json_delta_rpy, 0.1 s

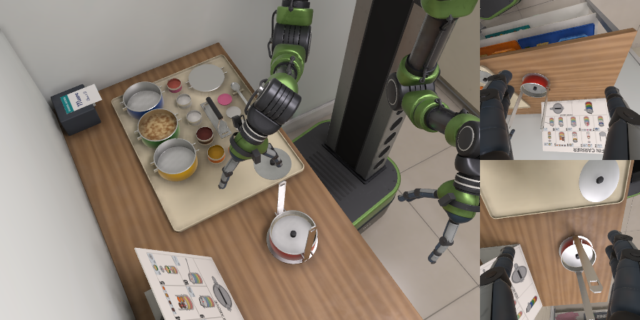R 547 125 202, 0 1 -100, -98 20 0, 126, tips 0 -76 145, 12 74 147, -12 74 147. L 343 477 203, 38 -19 -91, 45 89 0, 126, tips 0 75 145, 12 -74 147, -12 -74 147. Base. Camera 879 571 1139, -30 -44 -85, -79 62 -4

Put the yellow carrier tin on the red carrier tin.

{"right": {"position": {"x": 5.5, "y": -19.4, "z": -10.6}, "rotation": {"roll": -0.1, "pitch": 0.1, "yaw": -4.1}}}
